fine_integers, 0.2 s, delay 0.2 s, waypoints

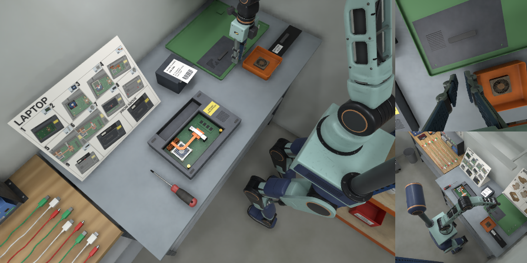R 503 -124 77, 0 3 -100, -4 -100 -3, 18. Base. Camera 179 574 884, 27 -36 -89, -79 -61 0
50296,-12369,7685,-31089,654,82,1797,0,0,0

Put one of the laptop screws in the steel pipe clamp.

53148,-27197,7265,-31140,710,49,1795,-5,20,0
